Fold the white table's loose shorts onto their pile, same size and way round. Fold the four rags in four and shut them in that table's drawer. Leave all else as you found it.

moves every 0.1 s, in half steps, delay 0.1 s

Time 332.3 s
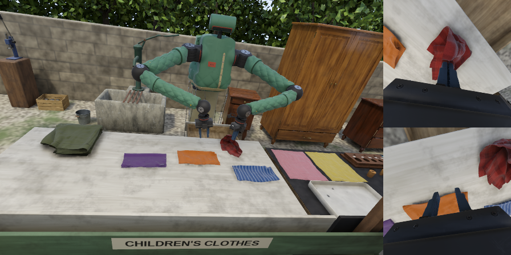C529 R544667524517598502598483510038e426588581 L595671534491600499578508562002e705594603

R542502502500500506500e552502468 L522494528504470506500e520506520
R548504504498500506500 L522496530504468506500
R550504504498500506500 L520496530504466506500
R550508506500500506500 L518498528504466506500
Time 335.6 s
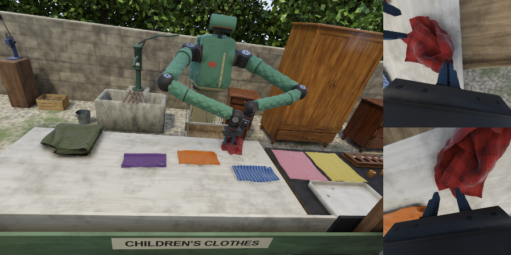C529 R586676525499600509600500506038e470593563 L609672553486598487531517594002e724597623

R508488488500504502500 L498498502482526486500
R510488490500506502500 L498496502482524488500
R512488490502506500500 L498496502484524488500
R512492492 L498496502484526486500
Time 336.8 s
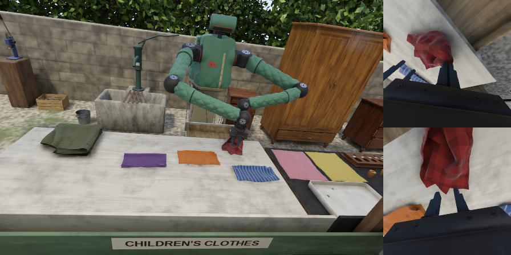C529 R596674519500599511600501491032e481594561 L609672553502592460583521552002e722592619

R522502500498508500500 L496500502490528482500
R518504500498508500500e532508498 L496498502490528482500
R518506500500510498500e532508498 L496498502490526482500
R518506502500510498500 L498500502490526482500
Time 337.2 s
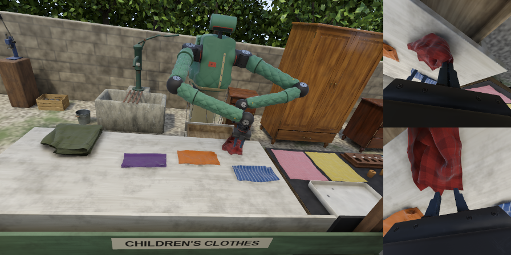C529 R601675518501599511599500484032e485594561 L609673553504588453594513533002e721590617

R518508502500508500500 L498498502490526482500
R514518502500506500500 L498498502492524484500
R510530502 L498496502494520486500
R508536502 L498498502498516490500
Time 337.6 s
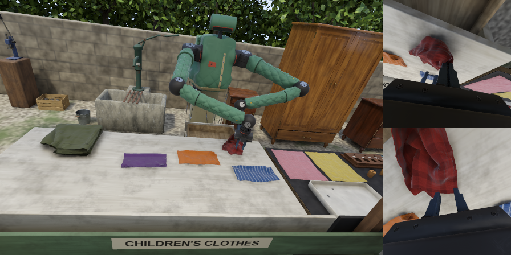C529 R605680519502599511598500479032e489598561 L609673553506584447599503515002e720588616

R506532502 L498498500498510494500
R500520504 Le496490492
R498506502498502500500 L496496502500502498500
hold
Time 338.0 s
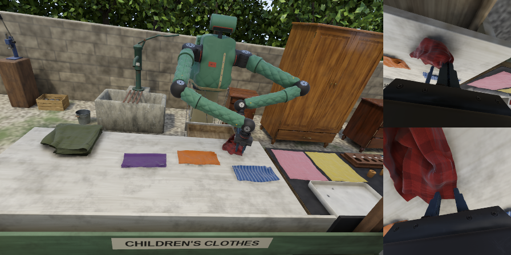C529 R606686519502599511598500479032e491600562 L609673553506584446599500510002e720586615

hold
hold
R498496502
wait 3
R496506502
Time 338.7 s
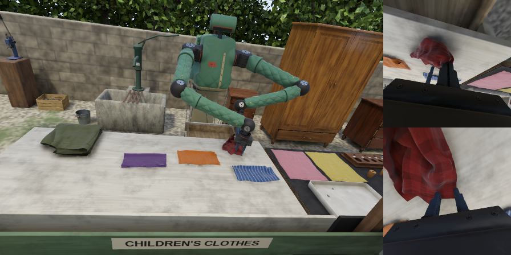C529 R606685519502599510598500479032e491600562 L609673553506584446599500510002e720586615

R496514502
R496520502
R496516500
R496510500
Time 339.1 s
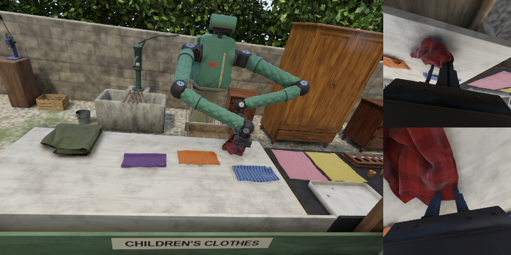C529 R605689518502599510598500479032e491602563 L609673553506584446599500510002e720586614

R496506502500500498497
R498506502500500498496
R498506502500500500509
hold
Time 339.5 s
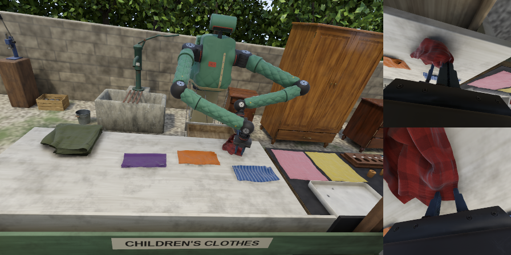C529 R605689518502599510598500479029e492603563 L609673553506584446599500510002e720586614

hold
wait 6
R496506502500500498491
hold
hold
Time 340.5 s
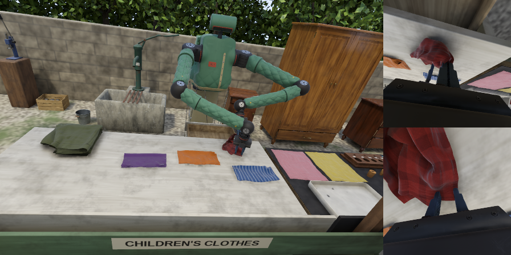C529 R605689518502599510598500479025e491603563 L609673553506584446599500510002e720586614

R498504504500500500503
R498504504500500500496
hold
hold
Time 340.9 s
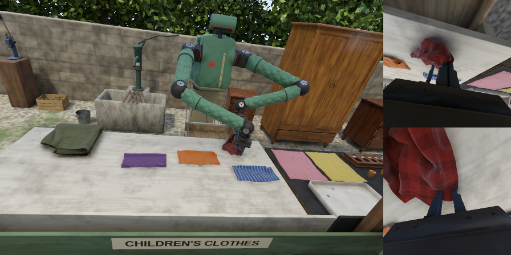C529 R605689518502599510598501479018e491602563 L609673553506584446599500510002e720586614

hold
R498504504500500498492
hold
R498502504
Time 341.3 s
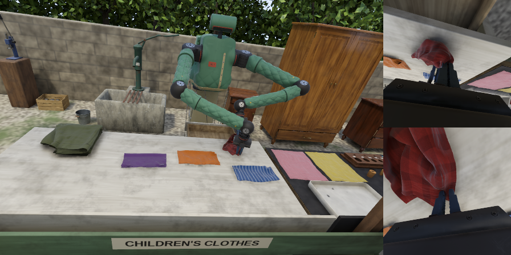C529 R605689518502599510598500479011e491602563 L608673553506584446599500510002e720586614

hold
R498502502502500500495
R496502504502500500495
R496502504500500498500
hold
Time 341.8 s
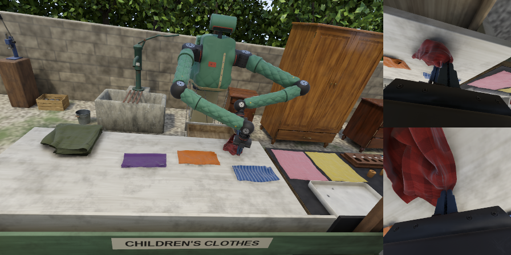C529 R605689518502599511598500479003e491603563 L609673553506584446599500510002e720586615

hold
hold
hold
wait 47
R500486500500496502500e518494498 L500490502
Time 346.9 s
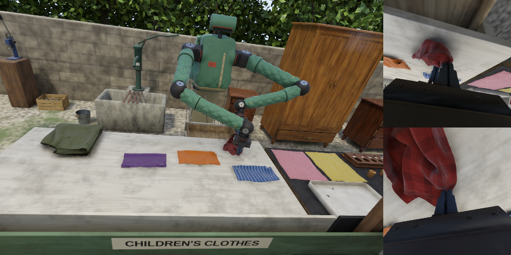C529 R605689518503599510598500479003e491603563 L609673553506584446599500510002e720586614

R504468494500494502500e524484494 L500480500
R510448490500490502500e528476492 L500470498
R510438488500488502500e532474490 L500466498
R512436488500488502500e530474492 L500462500
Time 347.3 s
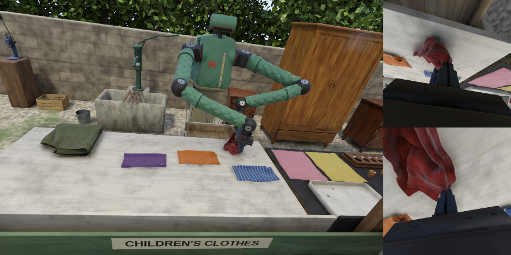C529 R607680516500599511599501486003e493596561 L609668552506584446599500510002e721583615

R512434486500488500500e530474492 L500460500
R512436486500490500500 L502460500
R512434484500492500500 L504456498
R512436484500492500500 L504456498
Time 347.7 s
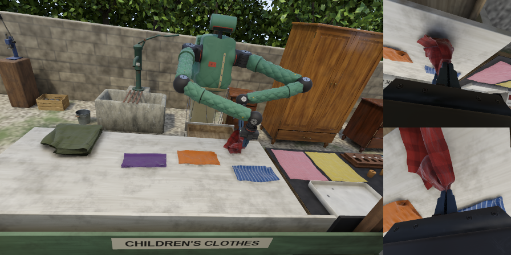C529 R609668513499599511600502493003e495591559 L610660552506584446599500510002e722579615

R512434482500490498500 L502454500502500500500
R512434482500490498500 L502450500
R512438486500490500500e534474496 L504450500
R514436486500492500500e536470496 L506450500
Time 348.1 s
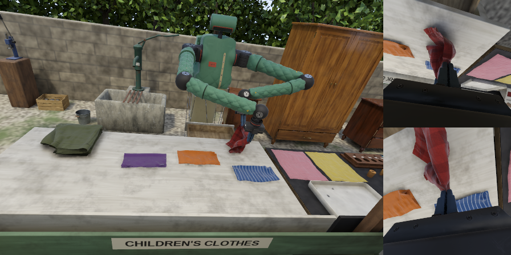C529 R612655509499599511600501500003e498585558 L611651551506584447599500510002e724574617

R514434486500492498500e536474496 L506448502502500500500
R512434488500492498500e532478498 L506448502
R512434490500492498500e532472498 L504446500
R512436492 L504444502502500500500
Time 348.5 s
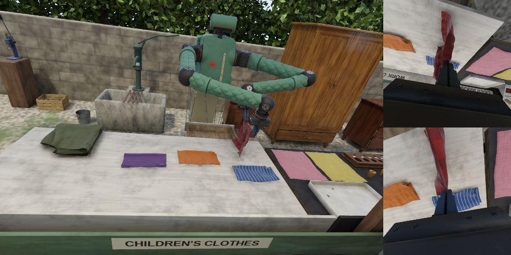C529 R616641506499599511600500506003e502577557 L613640551505585447599500510002e726568619

R514434492500496500500 L506440502504500500500
R514436492 L508440502
R514436492498498500500 L508438504504500500500
R510446494498498500500 L506448506
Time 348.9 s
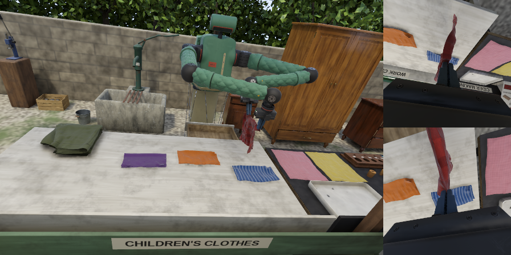C529 R620626504499599511600500509003e507569556 L615626550505586449599500511002e729560622

R506460496 L504460506504502500500
R502478496 L500480506
hold
R496498498
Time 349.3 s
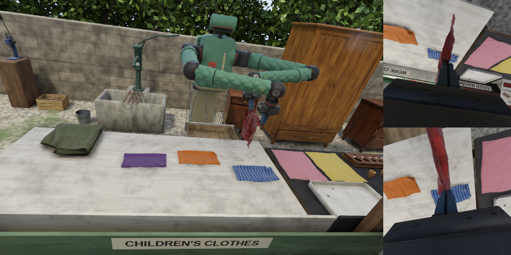C529 R621621503499599512599500510003e509566556 L616621550505586449600500510002e729558623

L496498506
hold
hold
hold
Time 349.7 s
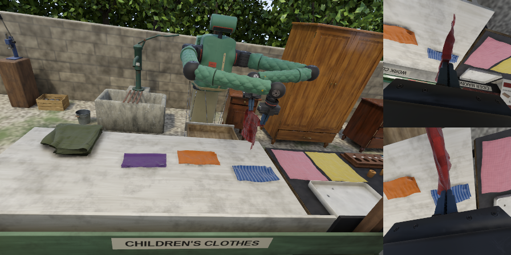C529 R621621503499599512599500510003e509566556 L616621550505586449600500510002e729558623

hold
hold
hold
hold
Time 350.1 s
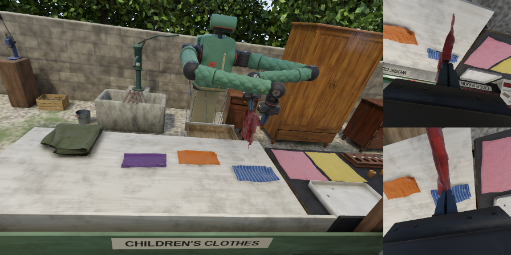C529 R621621504499599512599500510003e509566556 L616621550505586449600500510002e729558623

hold
hold
hold
hold
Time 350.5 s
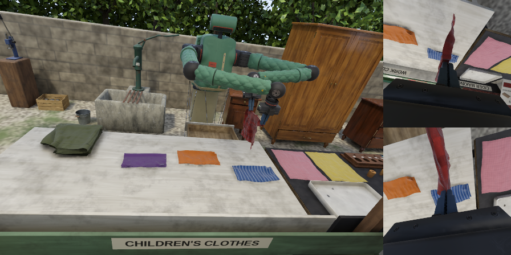C529 R621621504499599512599500510003e509566556 L616621550505586449600500510002e729558623

hold
hold
hold
hold
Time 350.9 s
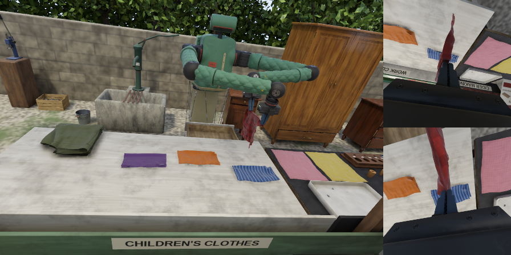C529 R621621503499599512599500510003e509566556 L616621550505586449600500510002e729558623

hold
hold
hold
hold
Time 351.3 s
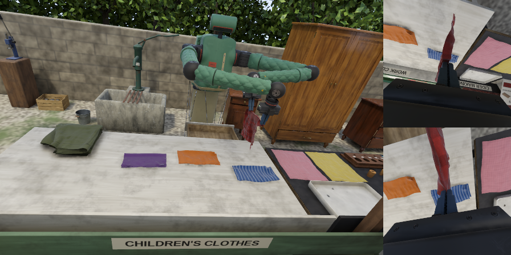C529 R621621504499599512599500510003e509566556 L616621550505586449600500510002e729558623

hold
hold
hold
hold
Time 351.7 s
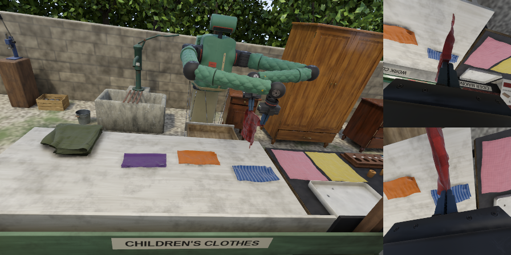C529 R621621503499599512599500510003e509566556 L616621550505586449600500510002e729558623

hold
R512506504 L510502506504500500500
R528516510e542512506 L522508506
R540528516e550518508 L528514506504500500500
R538534518e554524506 L524520506504500500500
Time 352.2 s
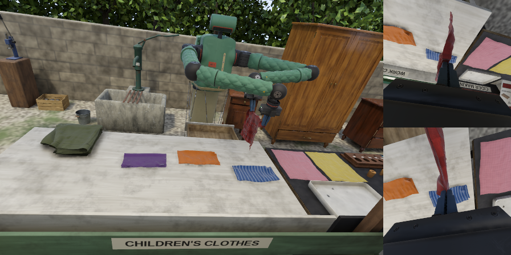C529 R627624505499599511600500510003e513568557 L620623550505587451600500510002e732558626

R524544514498500498500e538532506 L516528504504500498500
R508548508500500496500 L504534502504498496500
R494554502500500492500 L488540500502498494500e482514474
R486554500500500490500 L478548500502498492500
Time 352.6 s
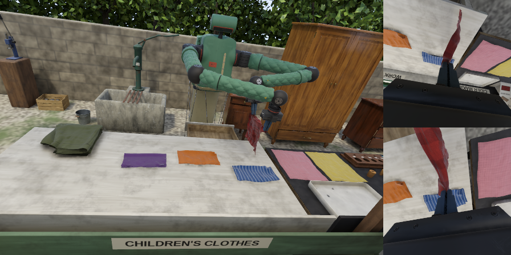C529 R630634507500599511600499510003e516572557 L622629550506588453599499511002e732561627

R476548500500500490500 L470544498502498490500
R470540500500500490500 L464540500500498490500
R458532498500502490500 L456534500500498490500
R450528500500502492500e462528502 L448530498500498492500
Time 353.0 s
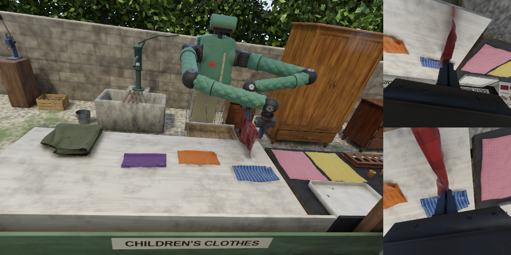C529 R625645506508599512599491510003e508580557 L616639550513588454599492512002e725564618

R442526496502500492500e456524504 L444528496500498492500
R444526496502500492500 L444530498502498492500
R446526496500500492500 L448530498502498492500
R448526498500500492500 L448528498500500492500
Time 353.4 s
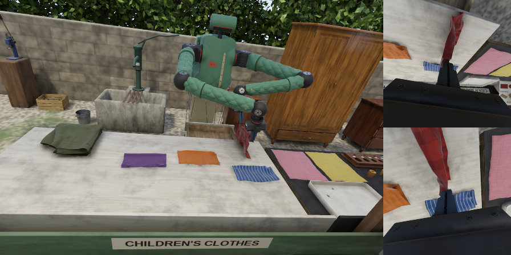C529 R614651505514598512598485509003e496585558 L604646548519587455598486514002e714568605

R450526498502500492500 L448526496500500494500
R448524498502500494500 L446526498500498494500
R446522496500502496500 L448524498500498494500
R444522496500500496500e468518508 L446522498
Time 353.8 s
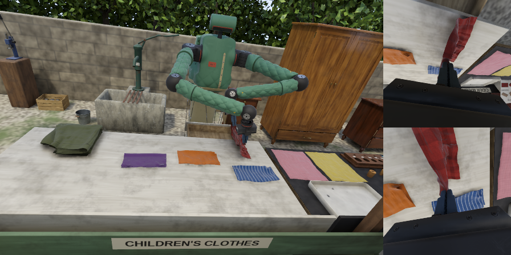C529 R601658504519597513598480509003e481591561 L592654547524586456597481515002e698574593

R444520496500500498500 L444522496
R446518498 L446522498
R458514498 L458516498
R468508498 L468510500e466510482
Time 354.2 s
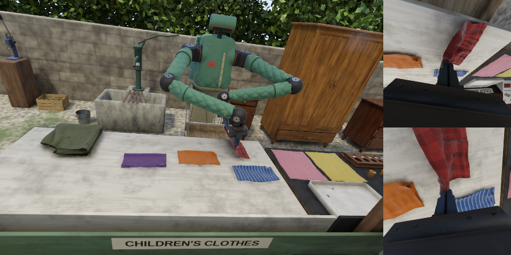C529 R591662503520597513597479509003e474592562 L582658546525586456597480515002e690577588

R484502500 L484504500
hold
hold
hold
